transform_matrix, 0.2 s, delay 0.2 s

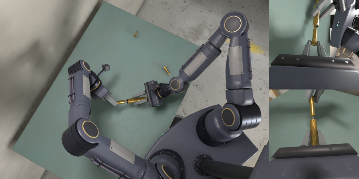R 380 53 68, 34 75 -56, 91 -41 0, 22. L 429 147 121, -66 -17 -74, -74 -5 67, 19. Base. Camera 216 189 1212, 18 -14 -97, -61 -79 0
right matrix: 0.230 0.912 0.340 0.380 0.513 -0.411 0.754 0.053 0.827 0.000 -0.562 0.068; gripper: 0.022
left matrix: 0.151 -0.739 -0.656 0.429 -0.984 -0.052 -0.168 0.147 0.091 0.671 -0.735 0.121; gripper: 0.019
base: 0.000 0.000 0.000

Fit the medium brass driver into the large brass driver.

right matrix: 0.229 0.912 0.341 0.380 0.514 -0.410 0.753 0.053 0.827 0.003 -0.563 0.068; gripper: 0.000
left matrix: 0.151 -0.739 -0.657 0.424 -0.984 -0.051 -0.169 0.134 0.091 0.672 -0.735 0.114; gripper: 0.000
